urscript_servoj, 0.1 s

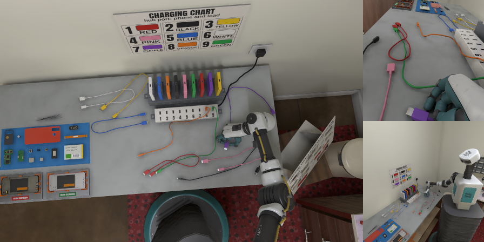R joints 12 45 59 91 -88 -62, 332 -426 817, -32 37 -87, 72 69 3, 11, tips 17 28 106, 17 66 108, 6 43 74, -10 40 66, -21 39 60. Torso joints 430. Base. Camera 346 -205 2091, 15 -8 -99, -54 -84 -1
servoj([0.2036, 0.7776, 1.0263, 1.5898, -1.5356, -1.0771])
rq_move(225)
set_thumb([0.017, 0.028, 0.106])
set_index([0.017, 0.066, 0.108])
set_middle([0.006, 0.043, 0.074])
set_ring([-0.010, 0.040, 0.066])
set_little([-0.021, 0.039, 0.060])
set_torso([0.430])
set_base([0.000, 0.000, 0.0000])

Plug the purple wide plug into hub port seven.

servoj([0.2101, 0.7676, 1.0088, 1.5804, -1.5371, -1.0909])
rq_move(226)
set_index([0.017, 0.066, 0.107])
set_middle([0.006, 0.044, 0.074])
set_little([-0.021, 0.040, 0.059])
set_base([0.000, 0.000, -0.0002])
